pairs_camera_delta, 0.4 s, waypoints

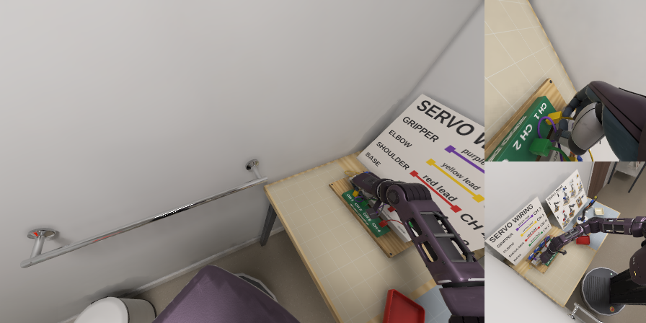R 410 105 628, 35 48 81, -38 -72 59, 0, tips 15 31 90, 16 44 90, 5 36 58, -8 34 52, -17 33 47. Base. Camera 1430, 0 -63 -78

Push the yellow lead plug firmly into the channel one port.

position x=-1 y=+7 z=+4 rotation rx=+0.1 ry=-0.1 rz=+0.0 thumb thumb_x=+0 thumb_y=+1 thumb_z=+1 index index_x=-1 index_y=+4 index_z=+3 middle middle_x=+0 middle_y=+0 middle_z=+5 ring ring_x=-1 ring_y=+1 ring_z=+3 little little_x=+0 little_y=+0 little_z=+3 | base forward=+0 left=+0 turn_left=+0.0
